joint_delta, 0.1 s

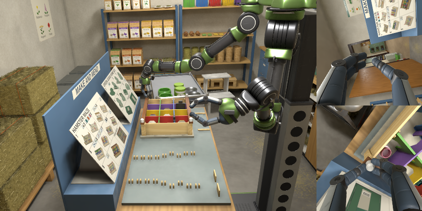R joints 19 44 45 -17 -59 -148, 705 -462 1001, -7 8 -99, -69 72 11, 8, tips 0 -13 143, 12 12 146, -12 11 145. L joints 60 8 131 40 -99 -57, 477 510 1322, 99 -16 0, 5 33 -94, 12, tips 0 15 145, 12 -14 147, -12 -14 147. Torso joints 781. Base. Camera 581 1334 1710, 2 -91 -40, -100 -1 -4

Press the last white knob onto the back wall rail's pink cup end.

R499507464495524510492t500531481i500471484m500476488 L496501499497500502501t500499500i500500500m500500500 B500500500
